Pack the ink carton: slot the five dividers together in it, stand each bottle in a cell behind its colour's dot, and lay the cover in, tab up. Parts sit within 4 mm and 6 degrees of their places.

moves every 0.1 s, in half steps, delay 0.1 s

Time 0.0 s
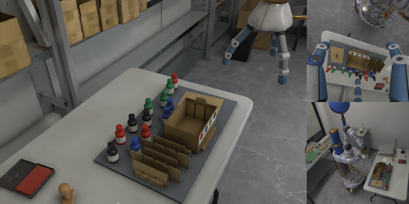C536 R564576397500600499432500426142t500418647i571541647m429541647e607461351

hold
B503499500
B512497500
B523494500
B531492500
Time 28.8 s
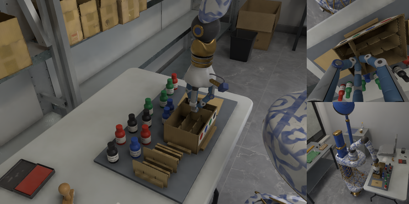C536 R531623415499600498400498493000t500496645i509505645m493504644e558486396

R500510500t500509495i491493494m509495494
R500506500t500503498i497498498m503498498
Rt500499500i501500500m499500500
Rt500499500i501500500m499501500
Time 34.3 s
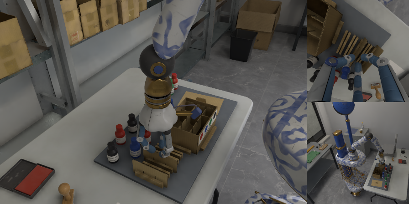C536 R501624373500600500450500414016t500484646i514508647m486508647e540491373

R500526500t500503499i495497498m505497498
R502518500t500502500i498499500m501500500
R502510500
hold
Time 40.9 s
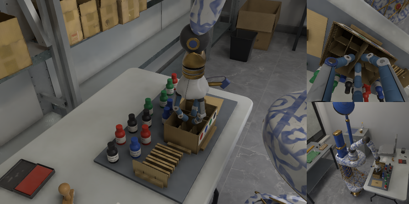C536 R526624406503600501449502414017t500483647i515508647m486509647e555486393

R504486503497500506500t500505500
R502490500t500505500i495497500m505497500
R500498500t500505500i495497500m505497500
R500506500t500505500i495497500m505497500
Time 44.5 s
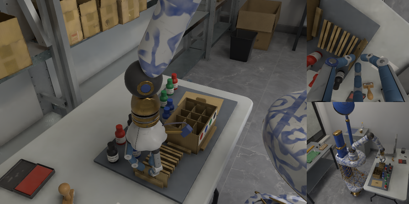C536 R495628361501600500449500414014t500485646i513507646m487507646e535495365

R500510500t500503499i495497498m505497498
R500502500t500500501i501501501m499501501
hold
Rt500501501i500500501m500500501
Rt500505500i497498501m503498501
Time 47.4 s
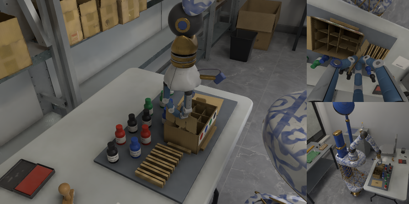C536 R518609394500600499432499427000t500492647i506505646m494505646e560477381

R517502523500506498500
R507502511
hold
hold
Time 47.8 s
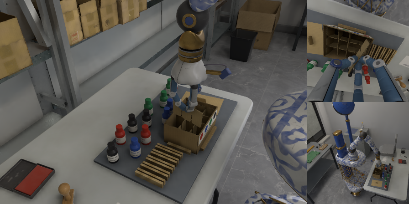C536 R522610398500600499429500429000t500492647i506505646m494505646e560477383

R500506500503502496500
R498514502505502493500
R498516500
R500512500502494498500
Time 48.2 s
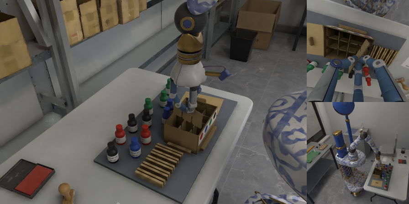C536 R521612398504600501429504430000t500492647i506505646m494505646e557479382

R500512500500482500500
R500514498500472500500
R500512500500470500500
R500514500500472500500i486490490m514489490
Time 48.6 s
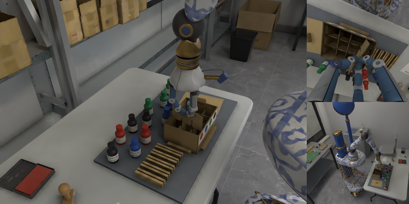C536 R522614398504600502438504422000t500492647i506505646m494505646e556480383

R500522500500484500500
R500528498500494500500
R500530500
R502530500
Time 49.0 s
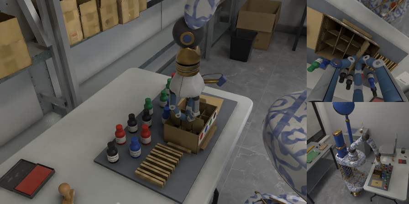C536 R521620398504600502449504414000t500492647i506505646m494505646e552484385

R500526500
R500520500
R500514500m515490490
R500510500t500511495i489493493m511493493
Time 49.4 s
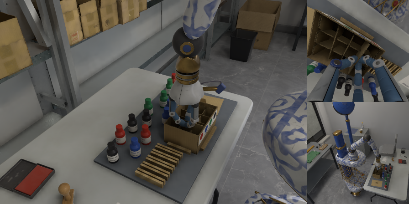C536 R522625398504600502449504414000t500492647i506505646m494505646e549487386

Rt500504498i496498498m504497498
Rt500499500i501500500m499500500
Rt500499500i501500500m499500500
Rt500498499i501500499m498501499
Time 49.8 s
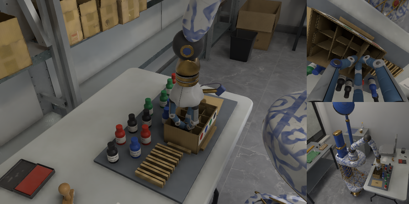C536 R522626398504600503449504414002t500490647i507506646m493506646e549488386

Rt500498499i502501499m498501499
Rt500495500i505502500m495502500
Rt500494500i507503501m494502501
Rt500496500
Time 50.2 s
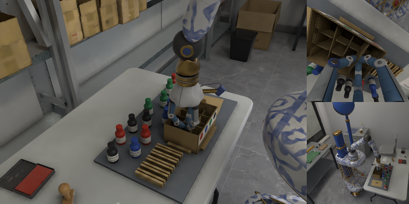C536 R522626398504600503449504414009t500486647i510507646m490507646e549488386

Rm496502501
Rm496502501
R500492500i501500500m496502501
R500482500t500503500i498498500m500499501
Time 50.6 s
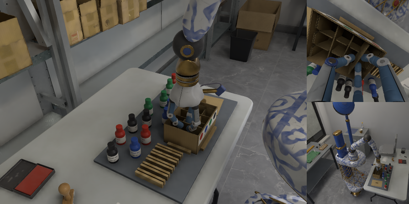C536 R522625398504600503449504414016t500483647i514509646m487508646e550487386

R502480500497500504500t500505500i496497500m504497500
R504484501493500507500t500505500
Rt500505500i496498500m505497500
Rt500505500i496498500m505497500
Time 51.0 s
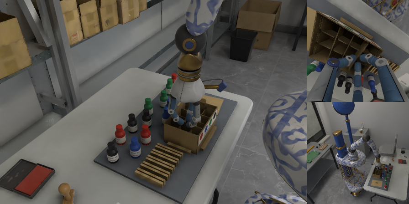C536 R522622398500600500449500414009t500488647i511506646m489506647e554485388

R500506500t500505500i496498500m505497500
R500512500t500505500i496497500m505497500
R500518500t500504500i496497500
R500522500t500502499i497498498m504498498
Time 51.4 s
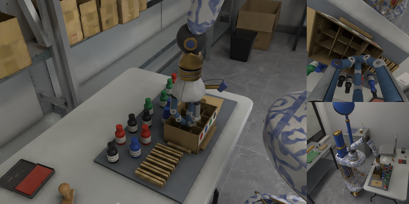C536 R522623398500600499449500414000t500493647i508505647m493504648e553486389

R500518500t500505496i493496495m508495494
R500510500
Rt500507497i491495495m508495495
Rm509495495
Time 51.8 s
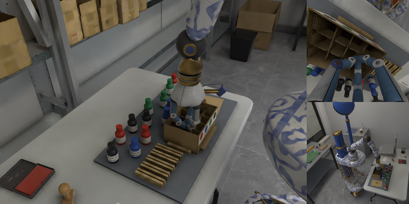C536 R522626398500600500449500414000t500493646i507504646m495504646e551488389

Ri492495496m508495496
hold
R500502500t500507497i491494495m509494495
R500492500t500508496i490494494m510494494
R500478500t500507497i491494495m509494495
R500468500t500502498i496497497m504497497
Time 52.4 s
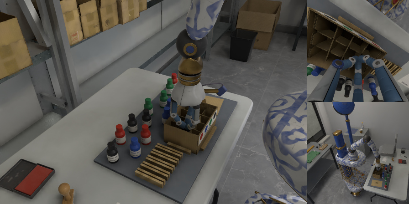C536 R522625398500600500449500414000t500494647i507504647m495504647e553486389

R498464500500498502500t500492499i505502499m494502499
R486470500499492506500t500487500i511506500m488506500
R470482498499484510500t500487500i511506500m488507500
R450492499500478514500i508505501
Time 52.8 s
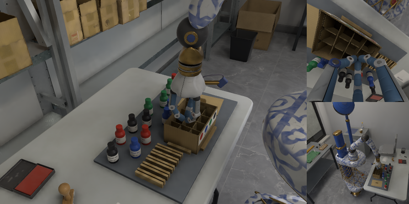C536 R520618398498600499451499413008t500487646i510506646m490505646e556483388

R432498496499476518500
R422502495497476520500
R422506497497476518500
R430508498499476518500
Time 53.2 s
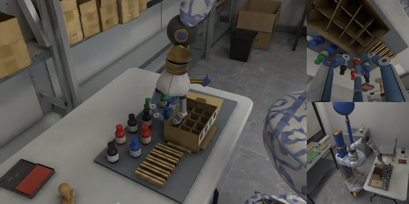C536 R504618397485599497470492405026t500479647i518510647m482511647e555487394

R444508496499478518500
R464506499500482514500
R478504499499488510500
R488502500
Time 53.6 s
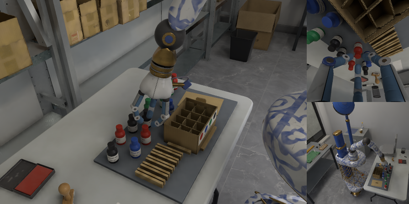C536 R493620397475597493486489402026t500479647i518511647m482511647e555492399

R498502500
hold
hold
hold
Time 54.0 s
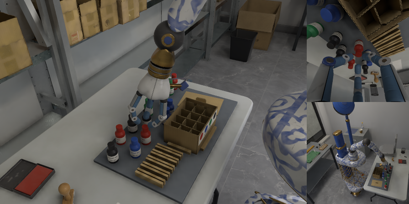C536 R492620397474596492487489401026t500479647i518511647m482511647e555492399

R500516498
R500530498
R498530498t500504499i495497498m505497498
R500522500t500502500i499499500m502499500
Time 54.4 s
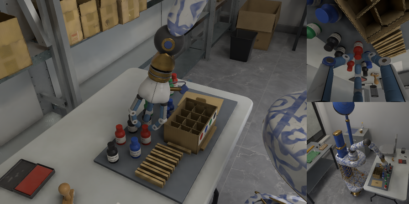C536 R492624397474596492487489401026t500479647i518511647m482511647e552496400

R500512500t500504499i495497498m505497498
Rt500499501i501501501m499500501
hold
Rt500502500i500500501m500500501
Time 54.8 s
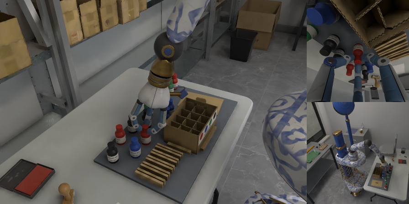C536 R492626396474596492487489401020t500481646i515509646m484509646e551497400

Rt500505500i496498500m504498500
Rt500505500
Rt500502499i497498499m503498499
Rt500505497i493495496m508496496
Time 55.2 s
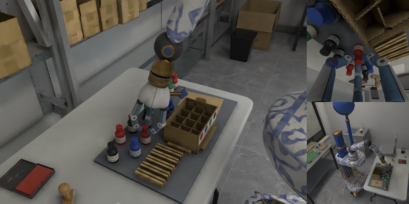C536 R492626396474596493487489401017t500484647i515509647m485508647e551497400

Rt500509495i488493493m513493493
R500496500t500510495i487493492m513493492
R500480500m512493493
R502462500m511494494
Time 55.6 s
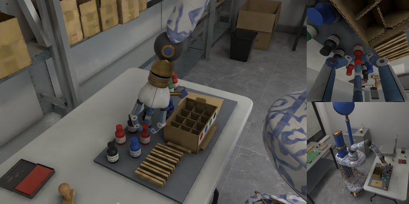C536 R492626396474596492487489401014t500485646i514508646m487507646e552495400

R504446501i488493493
R510436501
R526432504500498498500
R542440506501498496500
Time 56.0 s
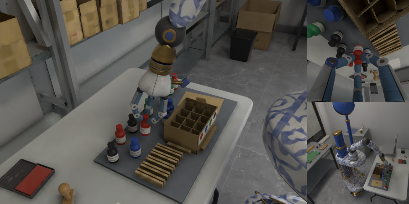C536 R494613397474596493487489401014t500485646i514508646m487507646e560486398

R555456508
R563474509501500496500
R557490508
R546502507501500496500
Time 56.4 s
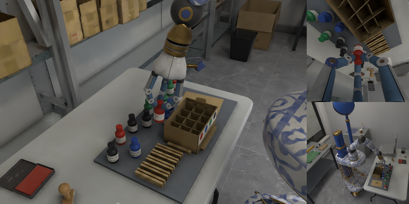C536 R504605398476597493487490401014t500485646i514508646m487507646e569480397

R532506505
R520506503
R510504501
R502502500
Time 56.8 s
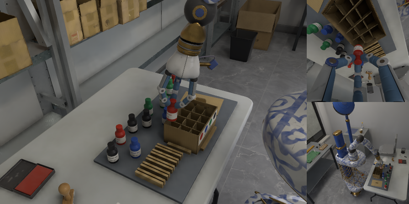C536 R512606399477597494487491401014t500485646i514508646m487507646e573478397

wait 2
R500500500
hold
R500502500500500498500
R500510500501500496500
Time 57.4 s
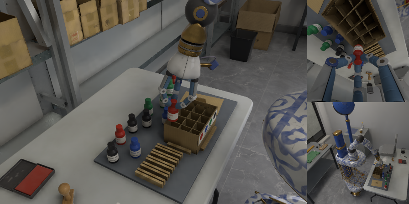C536 R512606399478597494487491401014t500485646i514508646m487507646e572478397

R500522500501500494500
R500532500
R498538500
R500546500
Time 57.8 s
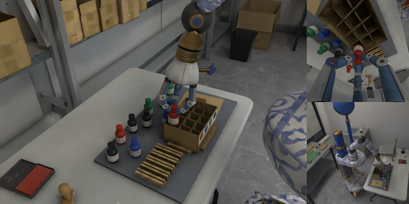C536 R512613399481598494487491401014t500485646i514508646m487507646e567482398

R502550500500500502500
R504544501499500508500
R506534503499500510500
R506522503499500508500
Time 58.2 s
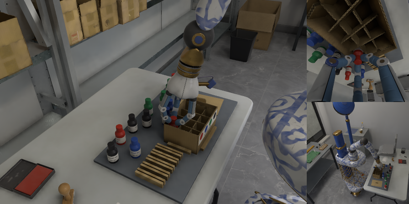C536 R513623399476597493487490401014t500485646i514508646m487507646e562488402

R504516501499500506500t500507496i491494495m508495496
R504508501t500503499i497498499m503498499
Rt500499500i501500500m499500500
Rt500499500i502501500m499501500
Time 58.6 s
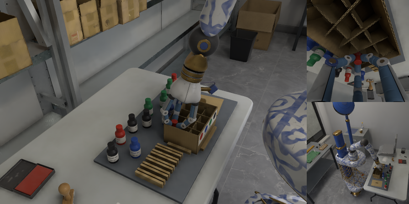C536 R513625400474596493488489401016t500484646i514508646m486508646e562490403

Rt500498500
hold
Rm499500500
Ri502500501
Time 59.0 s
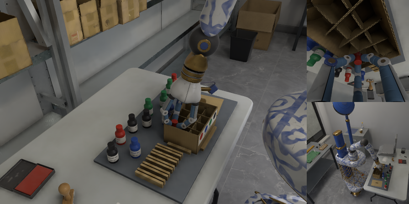C536 R513625400474596493488489401017t500483646i514509645m486508646e562490403

Rt500497501i504501501m497501500
R502502500t500496501
R504502501i505502501
Rt500496501m497501501
Rt500495501i505502502
